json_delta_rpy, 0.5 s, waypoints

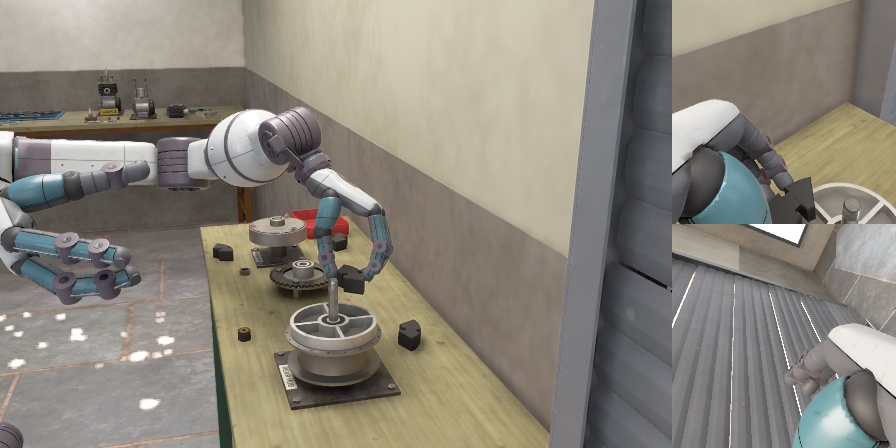R 618 -521 358, 99 -3 11, 1 -91 -41, 119, tips 21 -14 152, 30 130 154, 6 130 155. L 883 -182 158, -10 -39 -92, -97 22 1, 34, tips 20 -30 153, 29 -88 155, 6 -80 153. Base. Camera 765 -1168 541, 9 95 -30, 100 -10 -1

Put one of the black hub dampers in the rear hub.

{"right": {"position": {"x": -0.1, "y": 0.4, "z": 0.5}, "rotation": {"roll": -0.1, "pitch": -0.1, "yaw": 0.1}}, "left": {"position": {"x": 9.7, "y": -35.0, "z": -19.8}, "rotation": {"roll": -0.2, "pitch": -0.5, "yaw": -0.5}, "grip": 0.16, "thumb": {"thumb_x": 3.0, "thumb_y": -16.9, "thumb_z": -3.9}, "index": {"index_x": -0.4, "index_y": 15.8, "index_z": -4.0}, "middle": {"middle_x": 0.0, "middle_y": 0.4, "middle_z": -0.1}}, "base": {"forward": 0.1, "left": 0.1, "turn_left": 0.0}}
